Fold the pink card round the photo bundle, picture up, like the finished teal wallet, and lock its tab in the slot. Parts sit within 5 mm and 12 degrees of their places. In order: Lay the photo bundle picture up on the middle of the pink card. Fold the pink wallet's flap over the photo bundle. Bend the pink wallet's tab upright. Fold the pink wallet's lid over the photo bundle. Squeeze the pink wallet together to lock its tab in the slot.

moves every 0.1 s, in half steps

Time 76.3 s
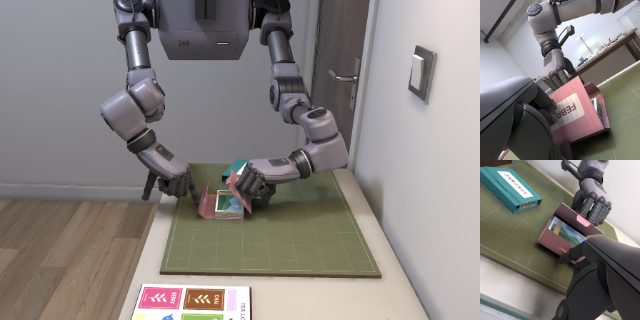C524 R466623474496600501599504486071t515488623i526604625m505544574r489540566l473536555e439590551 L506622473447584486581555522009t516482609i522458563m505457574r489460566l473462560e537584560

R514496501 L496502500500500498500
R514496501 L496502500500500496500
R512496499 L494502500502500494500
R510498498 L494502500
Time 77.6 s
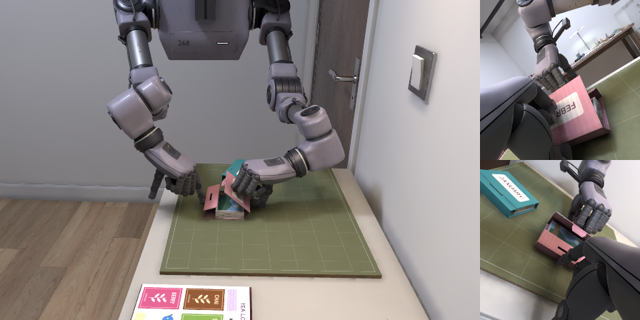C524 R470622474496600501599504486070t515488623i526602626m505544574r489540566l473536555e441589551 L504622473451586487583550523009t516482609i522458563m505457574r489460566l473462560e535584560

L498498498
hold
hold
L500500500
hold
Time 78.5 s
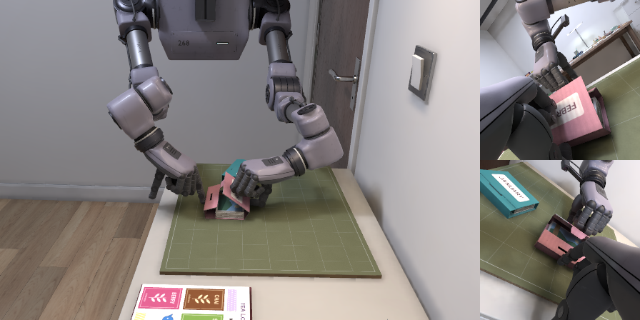C524 R470622474496600501599504486070t515488623i526602626m505544574r489540566l473536555e441589551 L504622473455588488585547523009t516482609i522458563m505457574r489460566l473462560e534584560

R504500500 L490506500505500484500
L490504498505500482500
L494504498505500484500
L494502500503500486500
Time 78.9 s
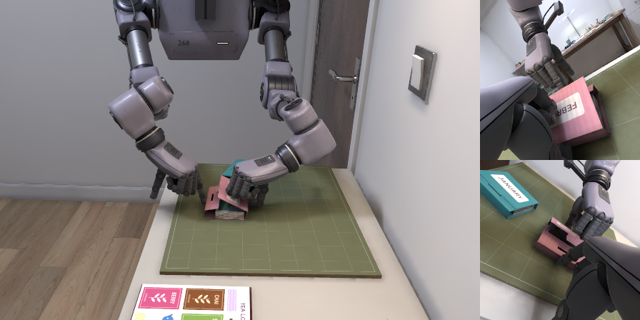C524 R470622474496600501599504486070t515488623i526601626m505544574r489540566l473536555e442588551 L503624472466594491590535525010t516482609i522458563m505457574r489460566l473462560e530582559

L496502500502500490500
hold
L498500500500500498500
hold
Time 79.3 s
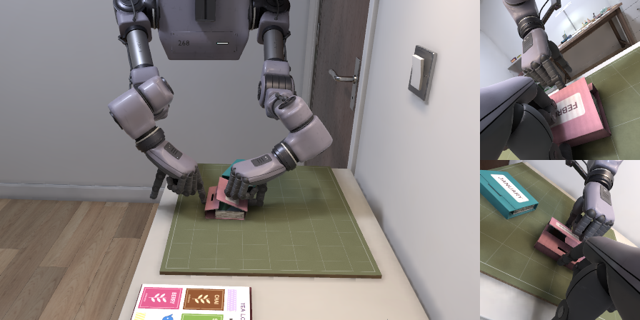C524 R470622474496600501599504486070t515488623i525601626m505544574r489540566l473536555e442588551 L502624472470595492592531525010t516482609i522458563m505457574r489460566l473462560e528582558

hold
hold
hold
R502500500 L498502500500500498500
L496502500502500494500
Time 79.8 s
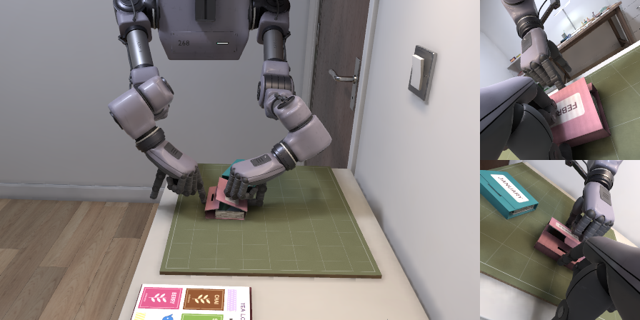C524 R471622474496600501599504486070t515488623i525601626m505544574r489540566l473536555e442588551 L502624473471595492592530525010t515482609i522458563m505457574r489460566l473462560e528582558

L494502500502500492500
R502500500 L494502500502500494500
L496504500502500494500
L496504500
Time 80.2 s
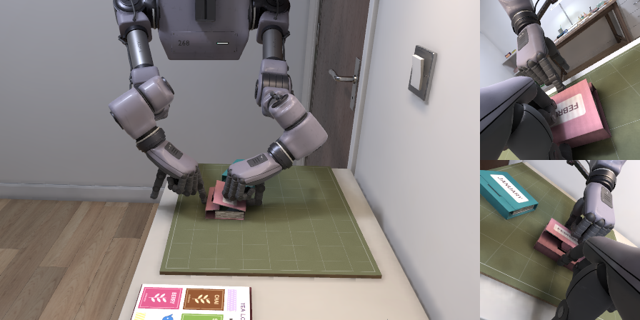C524 R471622474496600501599504486070t515488623i525601626m505544574r489540566l473536555e442588551 L502625473476597494593525525010t515482609i522458563m505457574r489460566l473462560e526581558

L496502500500500498500
hold
hold
L498502500500500498500
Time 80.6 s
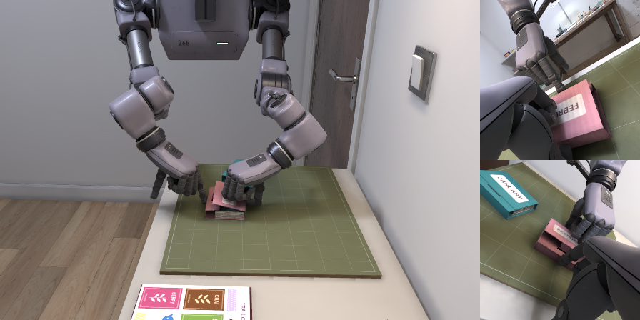C524 R471622474496600501599504486070t515488623i525601626m505544574r489540566l473536555e442588551 L502625472477597494594524525010t515482609i522458563m505457574r489460566l473462560e526581558

L498502500502500494500
L496504500502500490500
L496504500503500488500
R502502502 L498504500505500484500
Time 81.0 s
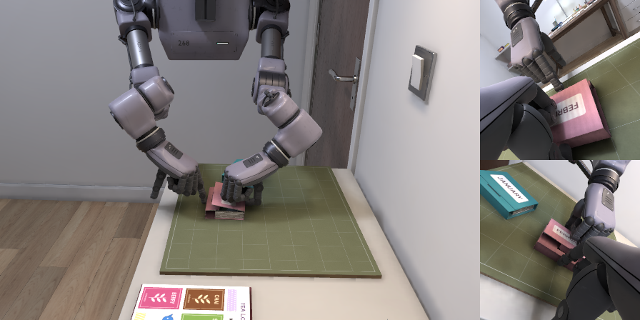C524 R471622474496600501599504486070t515488623i525601626m505544574r489540566l473536555e442588551 L502625473484599496595517525010t515482609i522458563m505457574r489460566l473462560e524580557

L498506500505498480500
L498506500505498480500
L498506502505500482500
R502500500 L500506500505500484500
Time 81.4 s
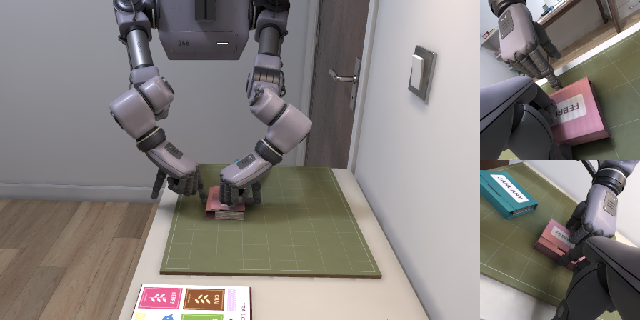C524 R471622474496600501599504486070t515488623i525601626m505544574r489540566l473536555e442588551 L502626473497600499596503526010t515482609i522458563m505457574r489460566l473462560e520577556

L500506500505500486500
L500506500503500486500
R500500500 L500500500500500500500
hold
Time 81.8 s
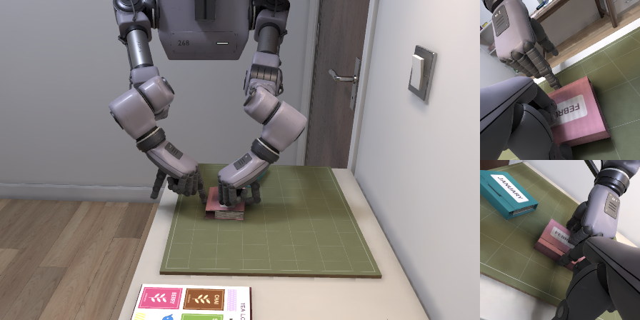C524 R471622474496600501599504486070t515488623i525601626m505544574r489540566l473536555e442588551 L502626473500600500597500526010t515482609i522458563m505457574r489460566l473462560e518575555

hold
hold
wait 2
Rt500503501i500502499l500500501
R498500500t501500500i500504499l500501504 L502498500500500502500
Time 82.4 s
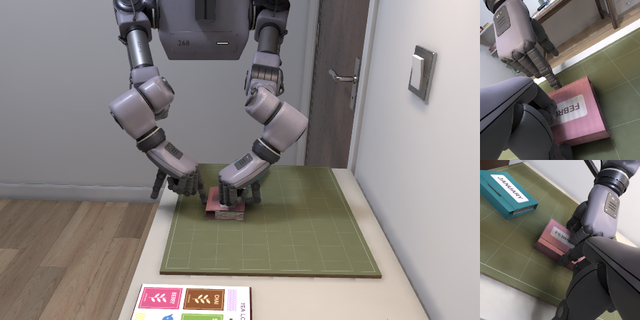C524 R471622474496600501599504486069t515488623i525601626m505544574r489540566l473536555e442588551 L502626473500600500597500526010t515482609i522458563m505457574r489460566l473462560e519575555

R494498502i500505498 L506494502498500506500t500501500
R486496501i501506498l500501504 L514484503496500510500
R480492501500500498500t500499500 L522474501495500514500i500500506
R472474499498500494500i500501500 L532460500497500514500t500504501i500493525
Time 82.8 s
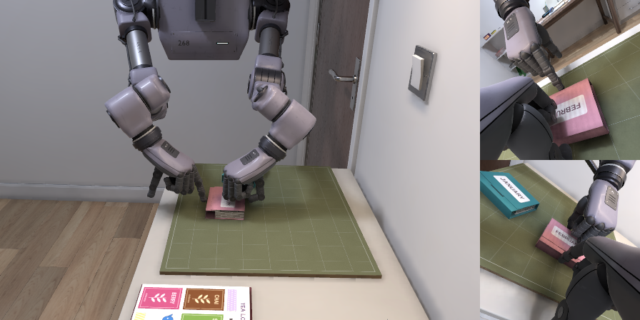C524 R468621474496600501599504486073t516488623i526607624m505544574r489540566l473537560e440589551 L504623473494600498596507526011t515483609i522459564m505457574r489460566l473462560e522578556

R466456498498500490500i500499501 L538448500497500514500t500506504i501480537
R460444500499500488500i500498501 L540442500495500514500t500509509i502473534
R460444500499500486500 L540444500497500514500t500510513i502474526
R470456501499500488500 L532456502497500512500t500511511i502475520
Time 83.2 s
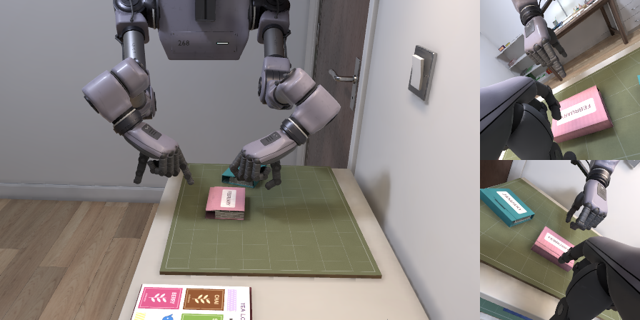C524 R461610474505600499599495486072t516488623i526605624m505544574r489540566l473537560e432590550 L512611473484599495595517526032t515492618i523434606m505457574r489460566l473462560e530578556

R482470499500500492500 L520470499498500508500t500508507i501481517
R490486502 L510488500t500504502i501489509
R496496500 L504496500t500500501i500494504
Li500497501
